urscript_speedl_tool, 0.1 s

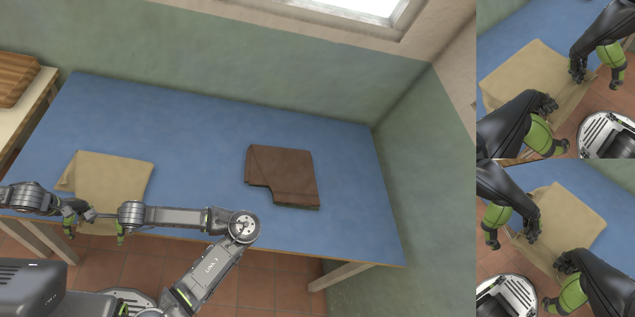R -210 946 326, -16 91 -37, -20 34 92, 60, tips 15 9 124, 21 84 125, 5 84 125, -13 85 122, -28 86 109. L -334 948 336, 10 91 -40, -39 -33 -86, 60, tips 15 -9 124, 22 -84 126, 4 -85 125, -12 -85 122, -28 -87 109. Base. Camera 983, 15 81 57, 98 -18 0

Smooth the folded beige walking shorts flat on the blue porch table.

speedl(in_tool([0.011, -0.044, 0.012, 0.04, 0.04, 0.00]), a=5) # right
rq_move(96) # right
set_thumb([0.000, 0.000, 0.000]) # right
set_index([0.000, 0.000, 0.000]) # right
set_middle([0.000, 0.000, 0.000]) # right
set_ring([0.000, 0.000, 0.000]) # right
set_little([0.000, 0.000, 0.000]) # right
speedl(in_tool([0.011, 0.045, 0.017, -0.04, -0.01, -0.01]), a=5) # left
rq_move(96) # left
set_thumb([0.000, 0.000, 0.000]) # left
set_index([0.000, 0.000, 0.000]) # left
set_middle([0.000, 0.000, 0.000]) # left
set_ring([0.000, 0.000, 0.000]) # left
set_little([0.000, 0.000, 0.000]) # left
set_base([0.000, 0.000, 0.00])
